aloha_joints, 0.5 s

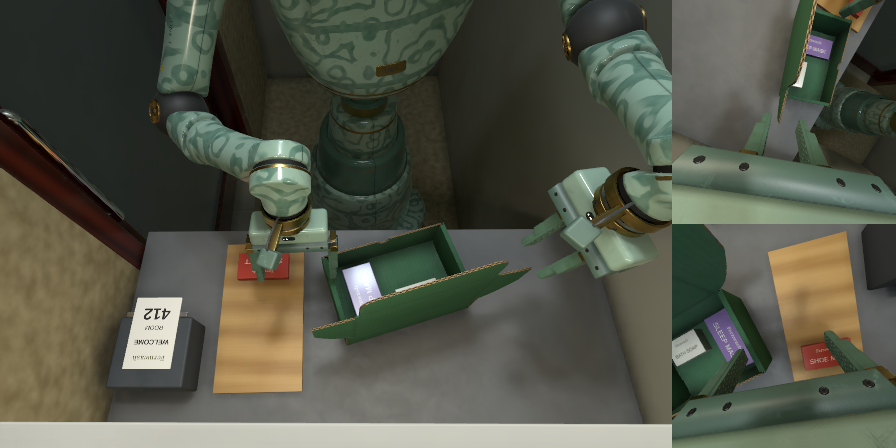R joints 26 31 -25 111 72 -128 90, 468 -264 953, 30 -7 -95, -23 -97 0, 107. L joints 71 -2 -29 52 98 -139 -4, 584 51 1090, -4 -27 -96, -100 -1 5, 35. Torso joints 415. Base. Camera 708 -246 1597, -43 9 -90, 26 96 -2
[1.238, -0.033, -0.511, 0.916, 1.708, -2.424, -0.065, 0.32, 0.454, 0.536, -0.441, 1.939, 1.258, -2.231, 1.567, 0.98, 0.415, 0.000, 0.000, 0.000]

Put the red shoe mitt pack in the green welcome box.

[1.238, -0.033, -0.511, 0.915, 1.707, -2.424, -0.066, 0.32, 0.170, 0.735, -0.305, 2.100, 1.202, -2.015, 1.453, 0.98, 0.415, 0.000, 0.000, -0.001]
